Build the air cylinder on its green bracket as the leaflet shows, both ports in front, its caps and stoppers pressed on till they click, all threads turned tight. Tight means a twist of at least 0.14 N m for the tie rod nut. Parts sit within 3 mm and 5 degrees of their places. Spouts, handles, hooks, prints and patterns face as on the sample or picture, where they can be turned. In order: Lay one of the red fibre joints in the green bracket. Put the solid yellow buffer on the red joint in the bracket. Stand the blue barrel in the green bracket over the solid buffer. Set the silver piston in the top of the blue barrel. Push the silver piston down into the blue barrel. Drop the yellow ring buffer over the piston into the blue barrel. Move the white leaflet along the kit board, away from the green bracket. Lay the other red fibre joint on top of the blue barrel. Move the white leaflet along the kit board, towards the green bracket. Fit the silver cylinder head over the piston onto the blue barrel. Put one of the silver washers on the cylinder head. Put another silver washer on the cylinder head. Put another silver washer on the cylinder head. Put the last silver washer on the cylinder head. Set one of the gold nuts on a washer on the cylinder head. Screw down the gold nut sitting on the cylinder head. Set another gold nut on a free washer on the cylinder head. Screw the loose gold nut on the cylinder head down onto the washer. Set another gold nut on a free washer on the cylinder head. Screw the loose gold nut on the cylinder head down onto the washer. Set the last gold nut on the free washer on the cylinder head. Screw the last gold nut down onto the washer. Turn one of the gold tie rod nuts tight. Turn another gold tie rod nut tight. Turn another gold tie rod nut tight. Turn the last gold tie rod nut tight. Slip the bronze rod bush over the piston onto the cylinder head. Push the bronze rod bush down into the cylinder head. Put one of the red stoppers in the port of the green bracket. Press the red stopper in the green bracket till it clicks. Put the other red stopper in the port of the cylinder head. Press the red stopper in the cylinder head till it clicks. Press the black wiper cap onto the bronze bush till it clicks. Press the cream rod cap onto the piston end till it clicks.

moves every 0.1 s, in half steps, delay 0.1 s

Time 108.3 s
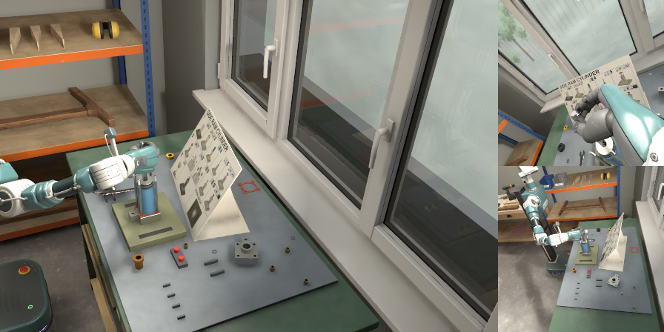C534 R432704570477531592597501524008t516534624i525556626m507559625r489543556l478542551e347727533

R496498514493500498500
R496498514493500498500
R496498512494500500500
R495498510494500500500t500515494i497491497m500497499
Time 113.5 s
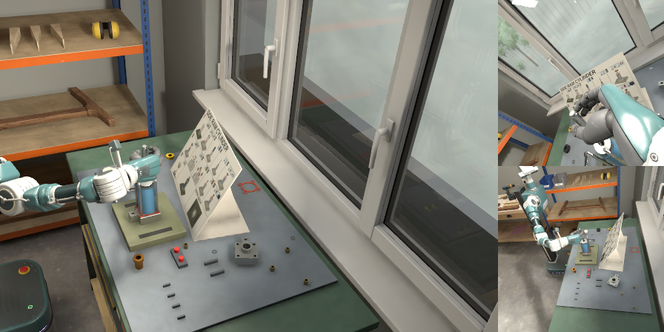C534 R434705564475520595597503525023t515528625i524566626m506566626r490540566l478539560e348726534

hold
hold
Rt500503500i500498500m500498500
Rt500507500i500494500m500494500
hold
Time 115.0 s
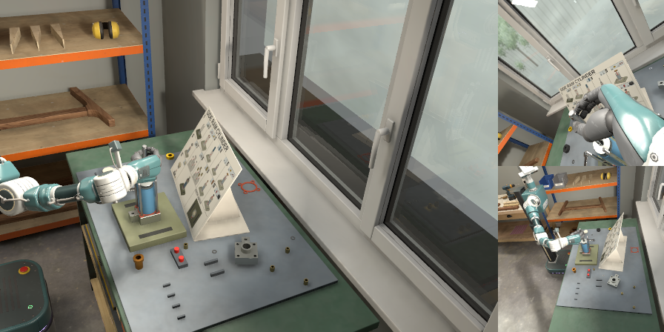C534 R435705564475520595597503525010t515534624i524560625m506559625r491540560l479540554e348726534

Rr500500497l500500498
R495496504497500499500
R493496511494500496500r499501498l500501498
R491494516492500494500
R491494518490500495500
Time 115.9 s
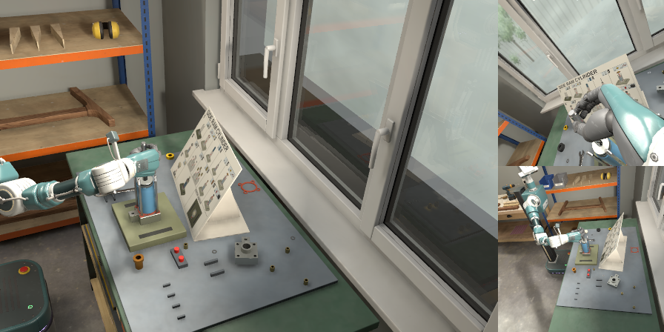C534 R433705568477531592597501524010t515535624i524560626m506559625r490541556l478541551e347726533

R493498515490500495500
R493498515492500496500
R493498511495500498500
hold
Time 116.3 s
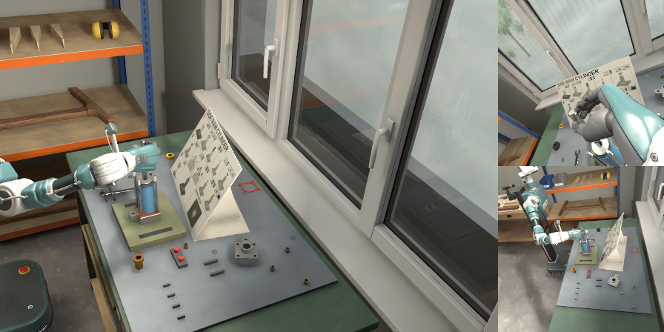C534 R432705571478537590597500524010t515535624i524560626m506559625r490543556l478541551e347726532

hold
R496500501
R496502501t502523491i498488495m499490495
R496506501t502524490
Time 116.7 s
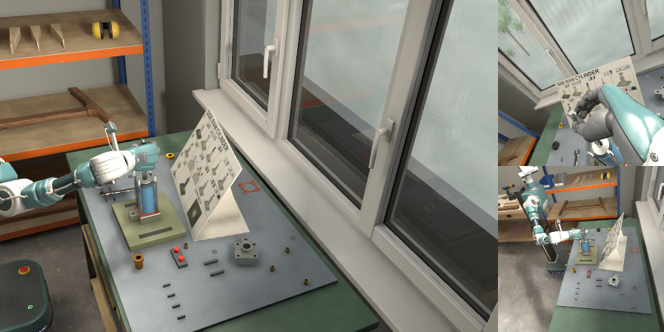C534 R432705571478538590597500524010t515535624i524560625m506559625r490543556l478541551e347727532

R497508503m499489495
R497510503t502524491m500490496
R497512503
R496514501
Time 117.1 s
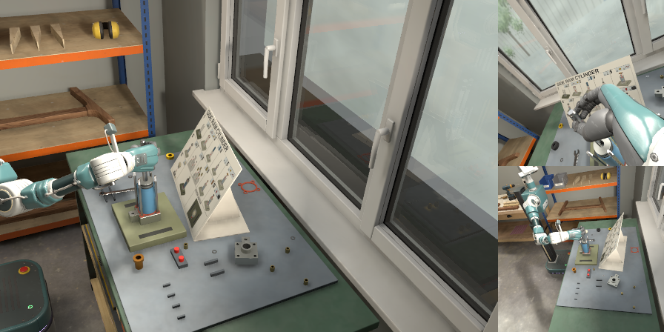C534 R432706571478537590597499524009t517536624i524560625m507559625r490543556l478541551e347727533

R497516503
R497516503t498523491i497487496
R497514503
hold
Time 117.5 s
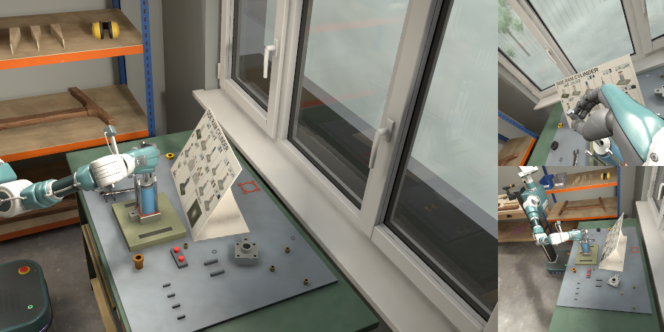C534 R432707571478538590597499524007t516537624i524560626m507558625r490543556l478541551e346728533

Rt500520492i498486495
Rt503512494i499493497m499493497
Rt501490504i501504502m500503502r500499502l500500502
Rt500494504i501500502m500499502r500497510l501498509
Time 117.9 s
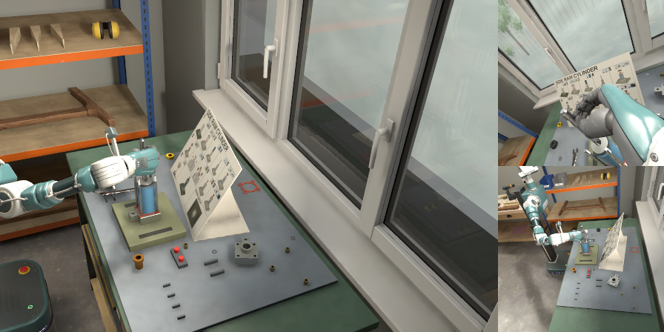C534 R432708571478538590597500524000t515546621i523554624m506554624r490543556l478541551e346728533

R496498501497500499500t500496503
R496494501493502498500t500496501i500501500m500496501
R496488501489502500500t501506498i499496499m500497499l500500501
R496490501491502499500t501513496i498493498m500495497r500501498l500500498
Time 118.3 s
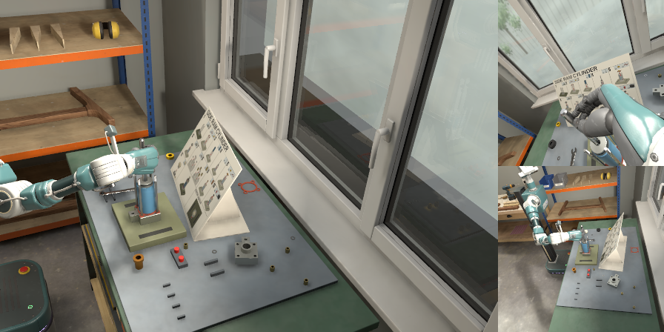C534 R432708571479541588597501523000t515541624i524555625m506552625r490540566l479539560e346727532

Rt501508498i499495499m500498498r500500497
Rt500506498r500500497l500500497
Rt500507498i499496499m499497499r500500497
R496494501494502500500t501508497i499495498r500500497l501501498
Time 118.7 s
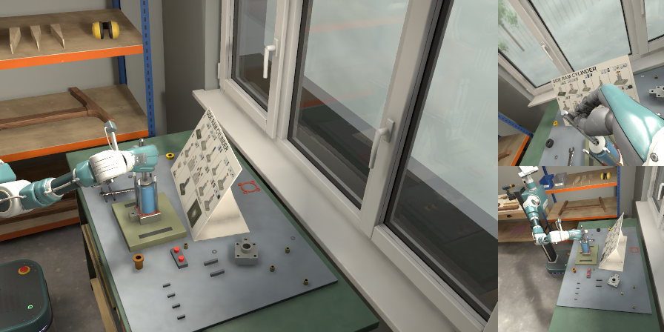C534 R432707571479543588597500523000t515544624i523553626m506552625r490540562l479539557e346727531

R496488501487504498500t501509497m500496498r500500497l501501498
R494482502480504496500t501510496i499494497m500495497r500500497l501501498
R495478504473506497500t501509497i499495498m500496498l500500498
R496474506467508497500t500505498i499497499m500498499r500501498l500500498
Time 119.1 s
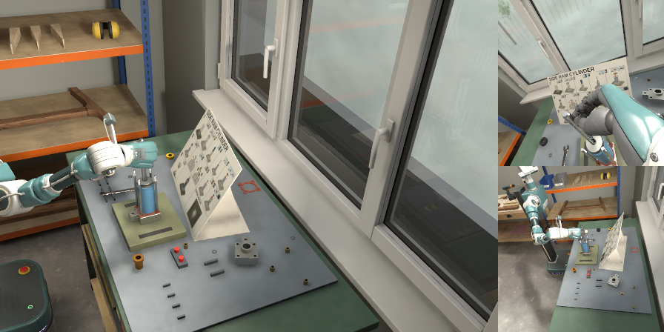C534 R432705571482555582598502520000t515545624i524552625m506551625r490540559l479540554e347723528

R494472508465508495500r499502499
R494472508463508496500r499502500
R494472508463508496500r500501501l500500501
R493472509465508495500r500500501
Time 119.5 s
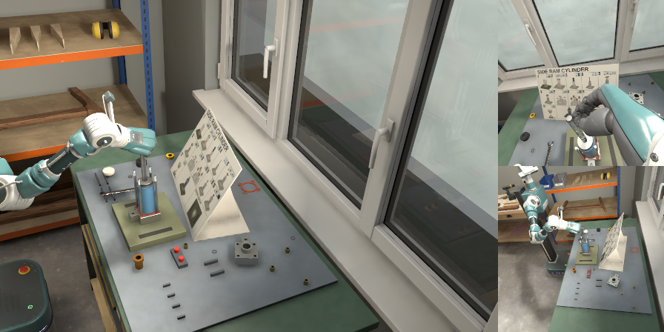C534 R432700572488575565599505513000t515544624i523552625m506552625r490542558l479540553e349714524

R491474512465508495500
R492474513462508494500t501506498
R491476516462508494500t501507497i499496498m499497498
R491476518465508495500t501509497i499495498m499496498
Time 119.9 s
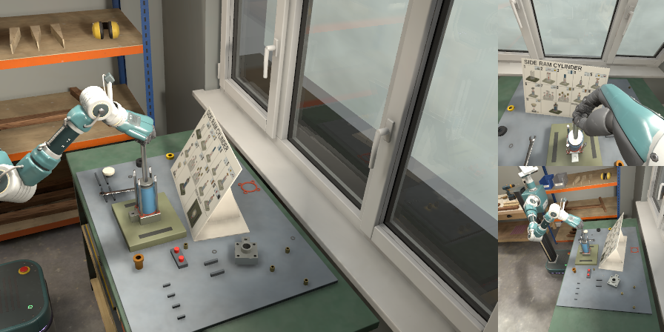C534 R431696573494590543600504506000t515544623i523552625m506552625r490542559l478540554e353705523

R491476518465510495500t501510497
R491478518465510495500t501510496i499494498m500495498
R491480518465508495500t501511496
R492486513467506497500t500504498i499497499m500498499r500501498l500501498
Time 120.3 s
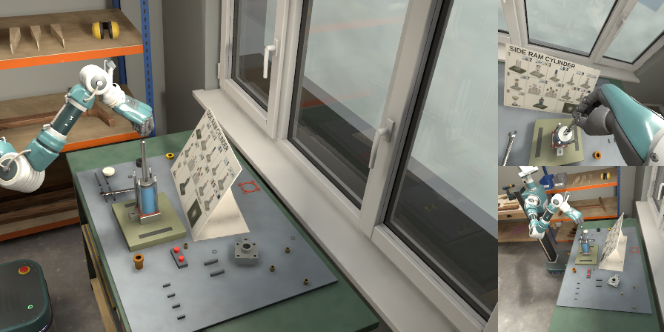C534 R430692576498598519600502498000t515545623i524552625m506551625r490542559l478540554e359699528

R493494511469506496500t500501500i499498500m500499500r500501499
R494502508476506498500r500500501l501500500
R496504506482504498500i499498499l501499502
R496504501t500503499i499497499r500499502
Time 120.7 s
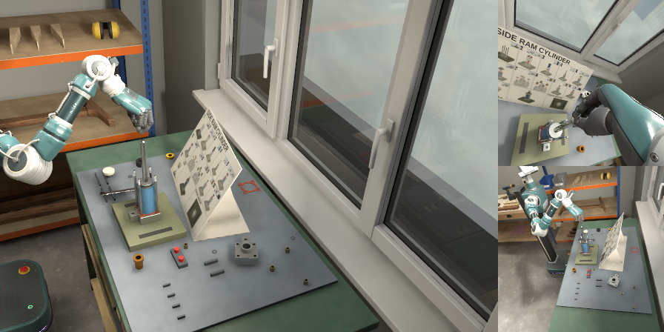C534 R430692577500600501600500494000t515544624i524552626m506552625r490542559l479541553e362697532

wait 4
Rl500500501
hold
R499500503
hold
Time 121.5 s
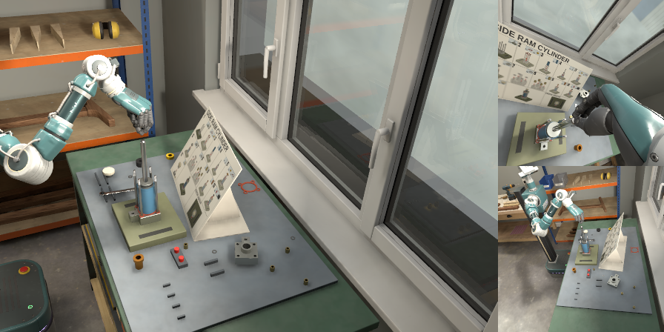C534 R430693577500600500600500494000t515544624i523552626m506552625r490541560l478540555e362697532

hold
hold
R495508498
R495518493
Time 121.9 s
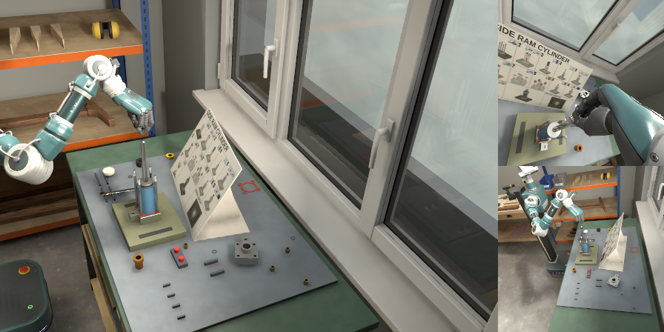C534 R430694577500600500600500494000t515544624i523552626m506552625r490541560l478540555e361697531

R497522492
R498522494
R497518497
R496512499
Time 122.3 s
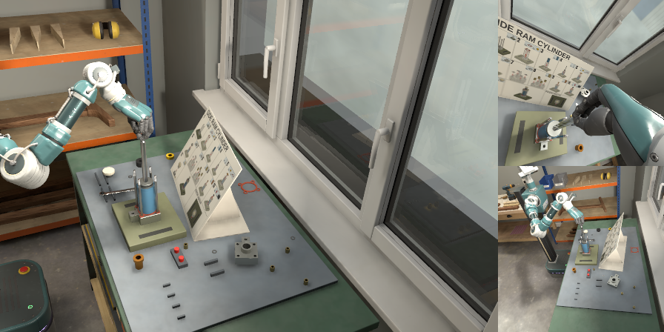C534 R430698575500600500600500494000t515543624i523552626m506551625r490541560l478540555e359699529

R496514499
R499516498i500498499
R501520496t502516494i498492497m500495498r500500501
R501522496t503528487i497486494m499490495r500500499l501500499
